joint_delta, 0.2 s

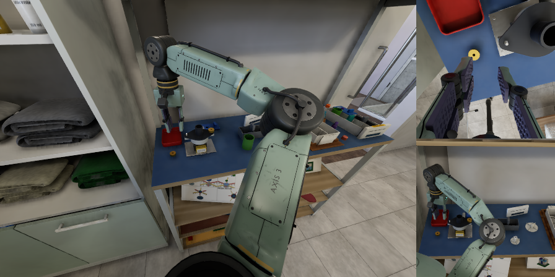R joints 35 116 -75 92 117 -103 66, 692 139 147, 0 0 -100, -5 -100 0, 32. Torso joints 569. Camera 242 3 450, 78 2 -63, 3 -100 0

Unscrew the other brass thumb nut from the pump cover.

R532505498481500493711500
